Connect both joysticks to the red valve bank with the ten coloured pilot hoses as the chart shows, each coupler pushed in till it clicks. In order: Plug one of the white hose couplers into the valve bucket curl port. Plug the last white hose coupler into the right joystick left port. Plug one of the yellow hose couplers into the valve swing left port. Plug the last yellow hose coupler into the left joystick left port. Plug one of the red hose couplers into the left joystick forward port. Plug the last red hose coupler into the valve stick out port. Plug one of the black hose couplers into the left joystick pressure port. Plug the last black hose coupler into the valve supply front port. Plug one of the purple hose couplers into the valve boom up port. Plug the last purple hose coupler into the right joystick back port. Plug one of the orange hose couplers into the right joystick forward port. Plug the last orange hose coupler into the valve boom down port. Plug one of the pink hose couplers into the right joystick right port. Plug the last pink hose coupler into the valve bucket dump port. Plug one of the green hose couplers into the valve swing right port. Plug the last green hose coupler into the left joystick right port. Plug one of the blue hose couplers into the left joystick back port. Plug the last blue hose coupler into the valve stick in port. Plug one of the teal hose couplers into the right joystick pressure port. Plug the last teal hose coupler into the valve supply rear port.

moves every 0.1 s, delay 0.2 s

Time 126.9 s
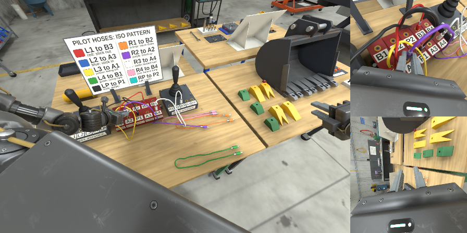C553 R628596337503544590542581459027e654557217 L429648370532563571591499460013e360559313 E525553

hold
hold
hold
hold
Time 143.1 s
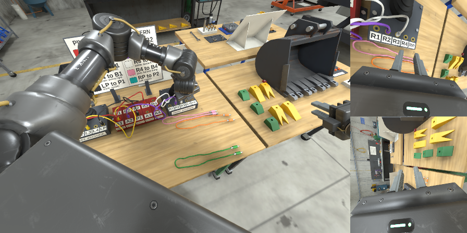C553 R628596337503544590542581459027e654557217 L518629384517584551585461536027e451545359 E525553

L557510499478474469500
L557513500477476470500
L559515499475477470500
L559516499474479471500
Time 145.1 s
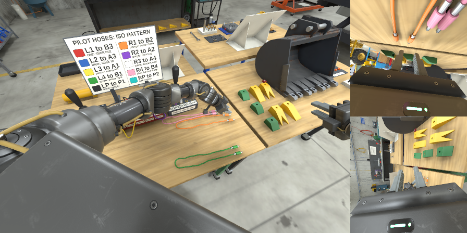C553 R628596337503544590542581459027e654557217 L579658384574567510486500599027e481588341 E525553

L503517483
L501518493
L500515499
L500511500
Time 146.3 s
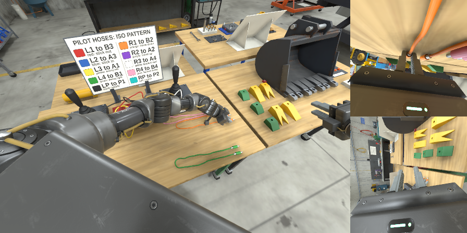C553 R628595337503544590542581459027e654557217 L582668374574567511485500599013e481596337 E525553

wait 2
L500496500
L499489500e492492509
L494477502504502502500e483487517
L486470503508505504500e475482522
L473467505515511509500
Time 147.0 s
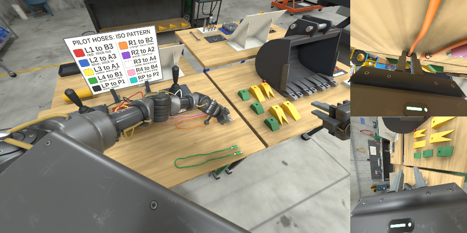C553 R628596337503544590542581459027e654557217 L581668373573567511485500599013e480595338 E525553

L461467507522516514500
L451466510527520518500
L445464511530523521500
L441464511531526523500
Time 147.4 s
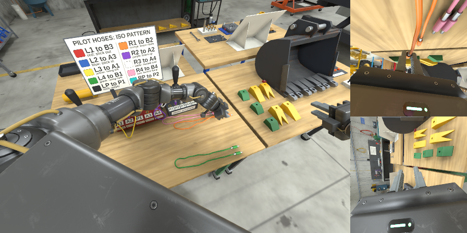C553 R628596337503544590542581459027e654557217 L572655375567572516498480598013e468587347 E525553

L440466511530527524500e471447519
L438467511529527525500e473445515
L437467511528527526500
L436471510527527527500
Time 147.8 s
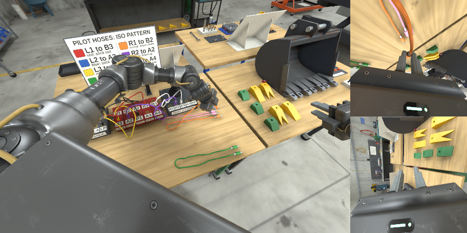C553 R628596337503544590542581459027e654557217 L551642379552581528538449577013e454569357 E525553

L435478510526527528500
L433488510525527529500
L432495509524527530500e475477500
L432501509523527531500e475482499
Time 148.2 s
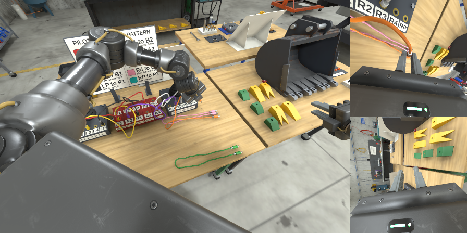C553 R628596337503544590542581459027e654557217 L526631383536583542577448536013e443551360 E525553

L434505509521526530500e474488498
L445514511517522525500e475500498
L457525513514517520500
L475534515509510513500
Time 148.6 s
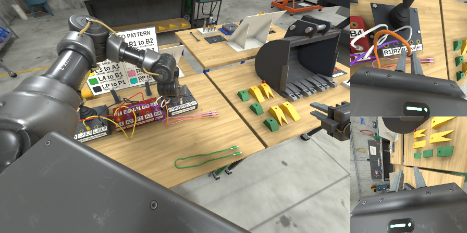C553 R628597337503544590542581459027e654557217 L503631385523580556597474497013e433545359 E525553

L489540515504505507500
L498534512
L501523508
L501512503
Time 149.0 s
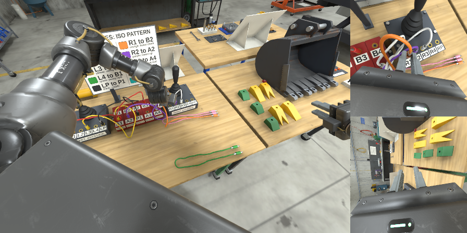C553 R628595337503544590542581459027e654557217 L489642391516575564597501475013e427551359 E525553

hold
hold
L500500500500500500500
hold
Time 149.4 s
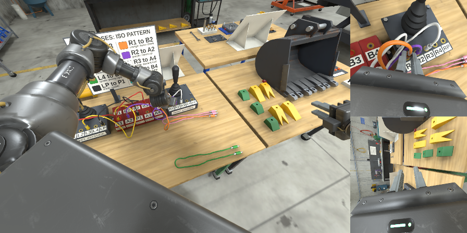C553 R628595337503544590542581459027e654557217 L489648393516575564597501475013e427555358 E525553

L500500500
hold
hold
hold
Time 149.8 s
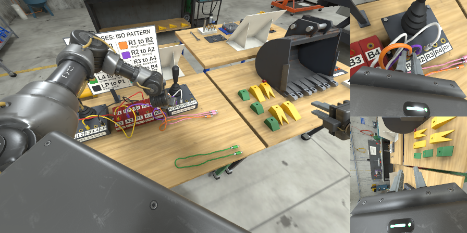C553 R628595337503544590542581459027e654557217 L489648393516575564597501475013e427555358 E525553

hold
hold
hold
hold
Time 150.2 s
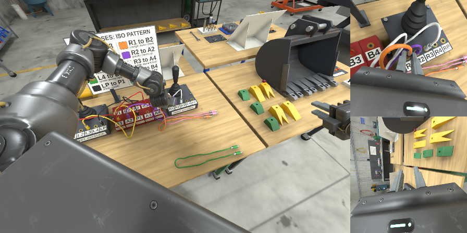C553 R628595337503544590542581459027e654557217 L489648393516575564597501475013e427555358 E525553

hold
hold
hold
hold
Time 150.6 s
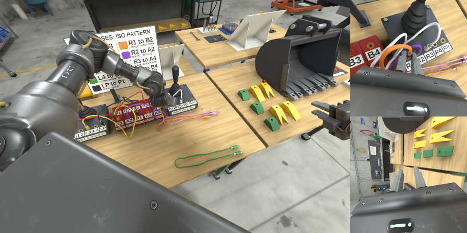C553 R628595337503544590542581459027e654557217 L489648393516575564597501475013e427555358 E525553

hold
hold
L500505500
L500509501
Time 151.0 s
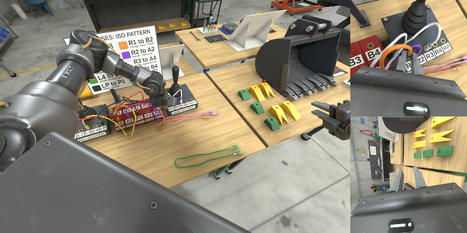C553 R628595337503544590542581459027e654557217 L489648393516575564597501475013e427555358 E525553

L500511501
L499511501
L499512499e496513498
L498515498498501500500e494514497
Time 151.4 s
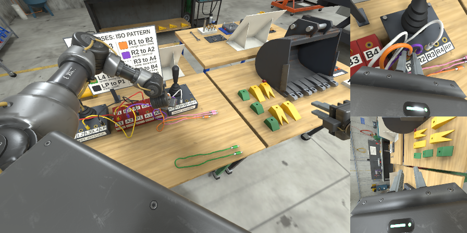C553 R628595337503544590542581459027e654557217 L489650393516575564597501475013e428557358 E525553

L499515499e497512497
L499515499497501501500e500508499
L499516499
L498518499496500502500
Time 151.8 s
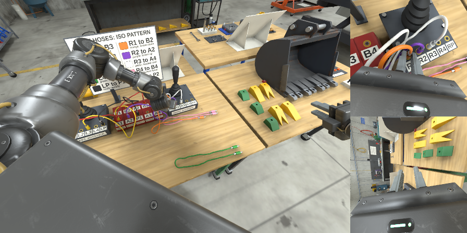C553 R628596337503544590542581459027e654557218 L489653394516574565597501474013e426561358 E525553

L498516500496500501500
L498512499
L499507500498500500500
L499503500499500500500
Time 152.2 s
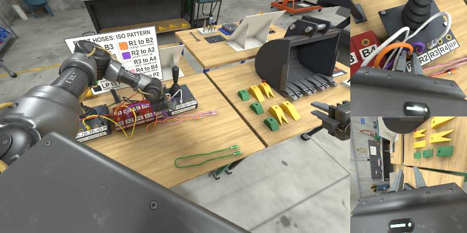C553 R628596337503544590542581459027e654557218 L489655394516575565597502475013e427562358 E525553

L500502500
hold
hold
hold
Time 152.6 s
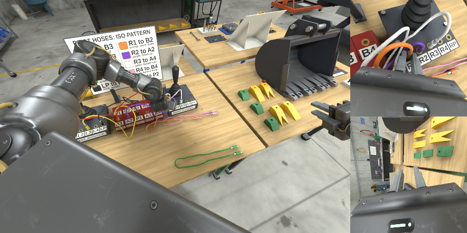C553 R628596337503544590542581459027e654557217 L489655393516575565597501475013e426562357 E525553

hold
L500502500499500500510
hold
hold
hold
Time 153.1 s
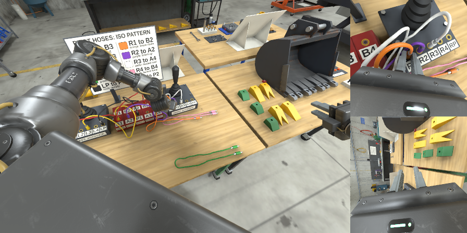C553 R628596337503544590542581459027e654557217 L489655393516575565597501475013e426562358 E525553

hold
hold
L498499498
L497494493
L495483486500500500504
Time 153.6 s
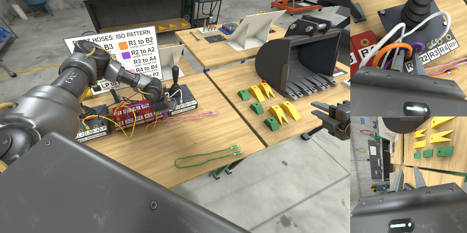C553 R628596337503544590542581459027e654557217 L489655393516575564597501474023e426562358 E525553

L494471478
L495459476e499475502
L497451478499499499500e504467503
L504452484497496496500
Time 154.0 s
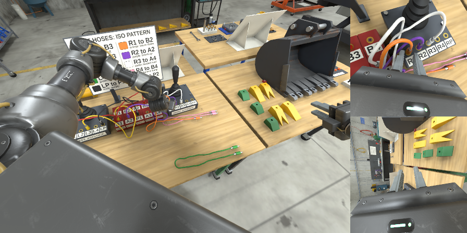C553 R628596337503544590542581459027e654557217 L488651389516575564597501474023e424559357 E525553

L515464490494493491500
L528478494490488485500
L538490494485482479500
L545496493481478474500
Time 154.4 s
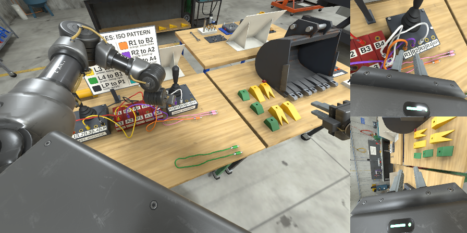C553 R628596337503544590542581459027e654557217 L488634382517576563597497477027e425548359 E525553

L547499491479475472500
L545499492477473472500e509509502
L541499492476473473500
L537499494475473474500
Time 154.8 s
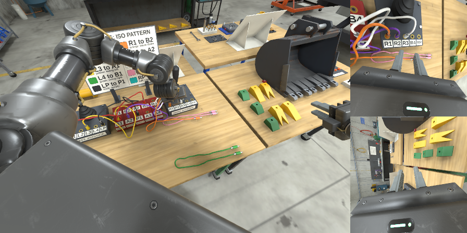C553 R628596337503544590542581459027e654557217 L505630379528582551592462510027e430549359 E525553

L533500494474473476500
L530501496473472477500
L526503497472472478500
L522505499471472479500
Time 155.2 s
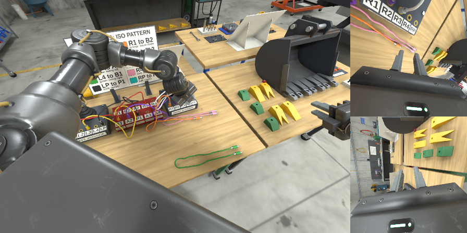C553 R628596337503544590542581459027e654557217 L520630376541584536563446555027e432554359 E525553

L518506501470472480500
L514510502471473481500e491525495
L510516503472474483500e491526494
L506525503475478486500
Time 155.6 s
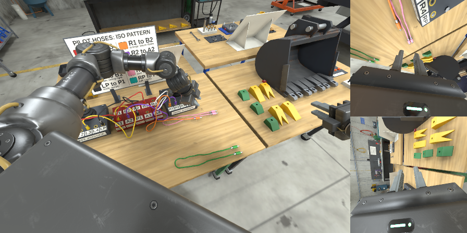C553 R628596337503544590542581459027e654557217 L529631376553582522521462590027e431563358 E525553

L504536503481484489500
L502545502488490493500
L501548501494495496500
L500540500
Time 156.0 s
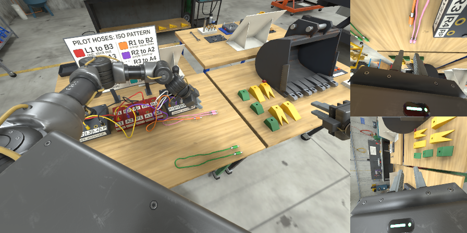C553 R628596337503544590542581459027e654557217 L532638377563577513490491599027e429574355 E525553

L499529500
L500515499
L500506499
L500502499
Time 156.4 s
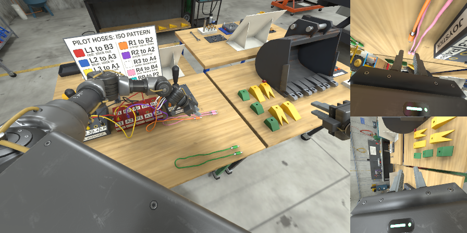C553 R628596337503544590542581459027e654557217 L533656377566574511483500599027e430585352 E525553

hold
hold
hold
L510505499
L520510499
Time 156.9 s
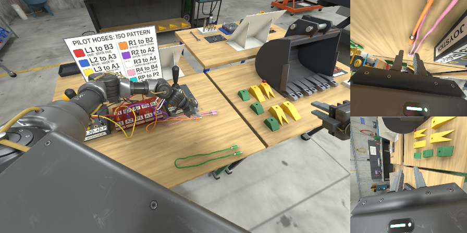C553 R628596337503544590542581459027e654557217 L533658377566574512483500599027e430586351 E525553

L526514498e528507499
L525515498
L516517499
L506517500500499500500
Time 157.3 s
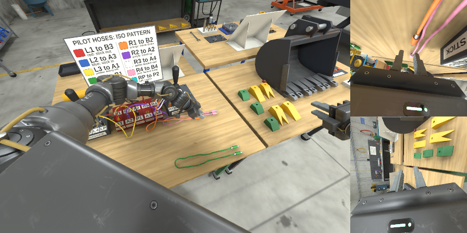C553 R628596337503544590542581459027e654557217 L540662377566574511483500599027e437588351 E525553

L500515500
L499511500
L499506503
L498502505
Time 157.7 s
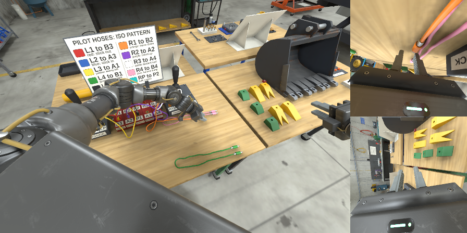C553 R628596337503544590542581459027e654557217 L543668377566574512483500598027e443591349 E525553

L496502505
L492502503
L486502500
L480502497
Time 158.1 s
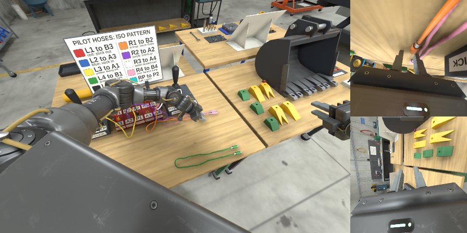C553 R628596337503544590542581459027e654557217 L542668378566574512483500598027e442592350 E525553

L478500497
L479500496
L485501497
L491501498
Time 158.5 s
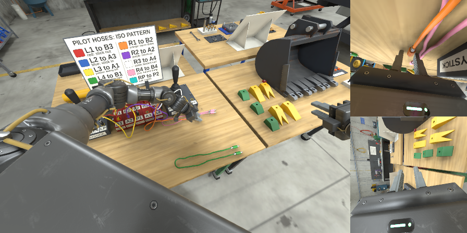C553 R628596337503544590542581459027e654557217 L535669377566574512482500598027e436592349 E525553

hold
L498500500
hold
L499500500500500501473
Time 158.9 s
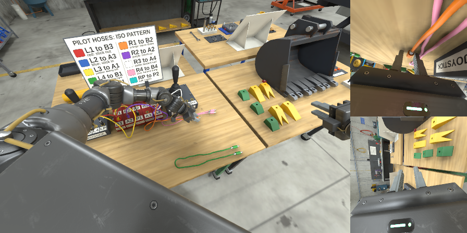C553 R628596337503544590542581459027e654557217 L532669376566574512482500598027e432592349 E525553

hold
hold
hold
L500500501
hold
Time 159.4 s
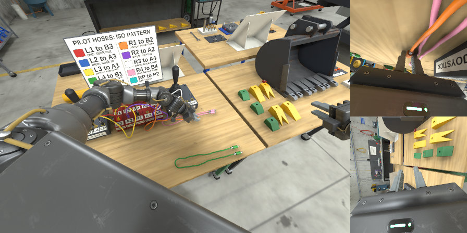C553 R628596337503544590542581459027e654557217 L532669376566574512482500598016e432592349 E525553

hold
hold
L501500497
L501500494500500500510
L501500494500500500509
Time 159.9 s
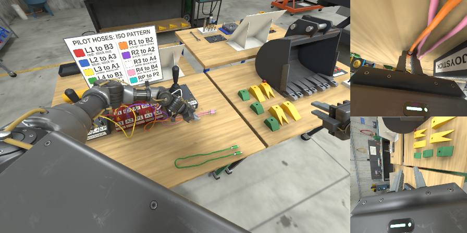C553 R628596337503544590542581459027e654557217 L532669377566575512482500598013e432591349 E525553

hold
hold
L499500499
L496500499
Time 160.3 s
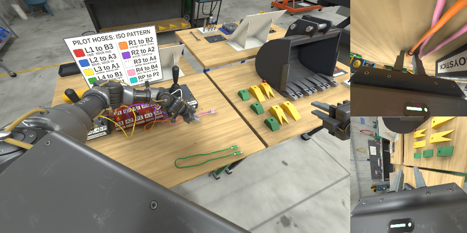C553 R628596337503544590542581459027e654557217 L532669375565575512482500598022e432592349 E525553

L492500499
L493500499
hold
hold
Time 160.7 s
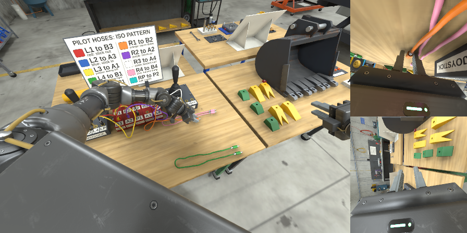C553 R628596337503544590542581459027e654557217 L530669375566575512482500598022e430592349 E525553

L500500500500500500478
hold
hold
hold
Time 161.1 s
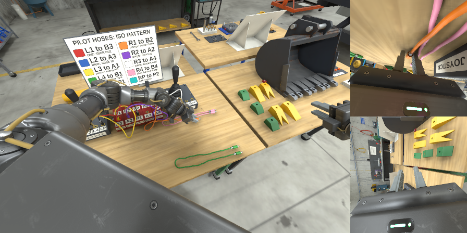C553 R628596337503544590542581459027e654557217 L530669374566575512482500598014e430592348 E525553

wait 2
L500494500e499494503
L499487500501501500500e496490504
L496476500504502501500e490484506
L490468498508504502500e484481506
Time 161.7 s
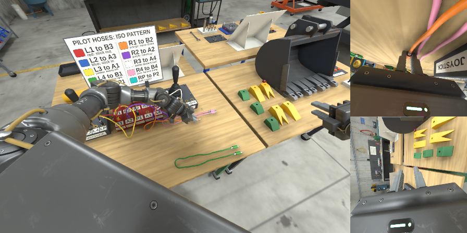C553 R628596337503544590542581459027e654557217 L530668374566575512482500598013e430591349 E525553

L480460496515508505500e475473507
L470456494522513508500e468467506
L460451493528517512500e464463504
L455448493532519515500e463459502
